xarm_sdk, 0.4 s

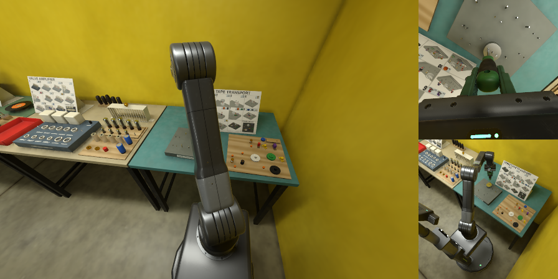R 619 199 1084, 0 0 -100, -61 79 0, 31. Base. Head 8 43. Camera -86 13 1527, 72 10 -69, 14 -99 0
arm.set_servo_cartesian([619.0, 198.6, 1084.1, 179.9, -0.2, -142.2])
arm.set_gripper_position(243)
base.move(0.0, 0.0, 0.0)
head.move(8.1, 43.5)

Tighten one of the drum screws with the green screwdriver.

arm.set_servo_cartesian([619.4, 198.8, 1086.4, 179.9, -0.2, -102.9])
arm.set_gripper_position(168)
base.move(0.1, -0.1, 0.0)
